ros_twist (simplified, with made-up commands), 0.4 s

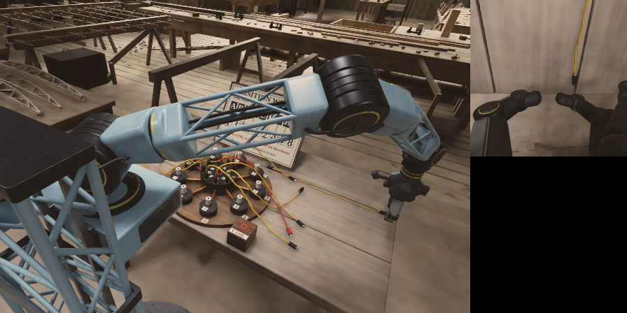R 645 -653 948, 10 0 -100, 99 -4 10, 23, tips 0 -25 158, 30 124 157, 0 22 160, -30 121 160. Base. Camera -240 -454 1621, 75 35 -56, 46 -88 6

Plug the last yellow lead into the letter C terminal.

twist: {linear: {x: 0.000, y: 0.000, z: 0.000}, angular: {x: 0.00, y: 0.00, z: 0.00}}
gripper: {position: 0.023}
thumb: {thumb_x: 0.000, thumb_y: 0.000, thumb_z: 0.000}
index: {index_x: 0.000, index_y: 0.000, index_z: 0.000}
middle: {middle_x: 0.000, middle_y: 0.000, middle_z: 0.000}
ring: {ring_x: 0.000, ring_y: 0.000, ring_z: 0.000}
cmd_vel: {linear: {x: 0.217, y: 0.000}, angular: {z: -0.002}}
